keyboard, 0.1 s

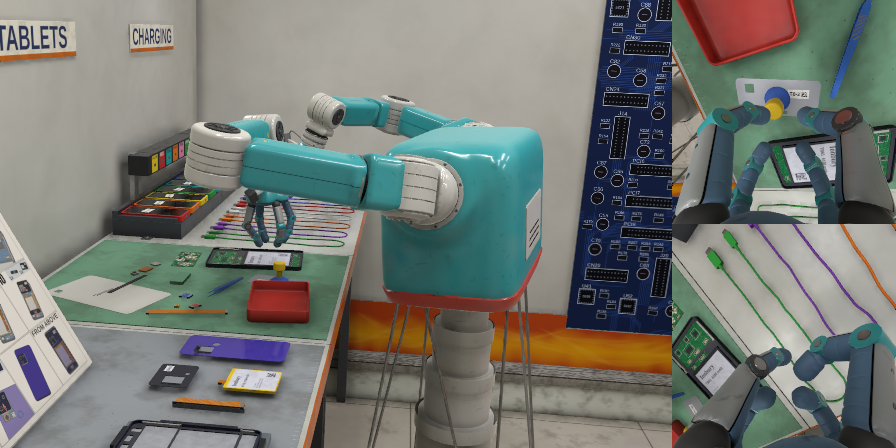R -90 388 1778, -35 94 2, 94 35 -2, 6, tips 0 0 123, 19 0 91, 0 19 91, -19 0 91. L -112 413 1459, 10 99 -3, -85 7 -52, 38, tips 0 25 123, 26 0 123, 0 -26 123, -25 0 123. Base. Camera 1303, 1 25 97, 100 -4 0

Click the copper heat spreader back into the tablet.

L> index 2 0 1 middle 0 -1 0 ring -2 0 1
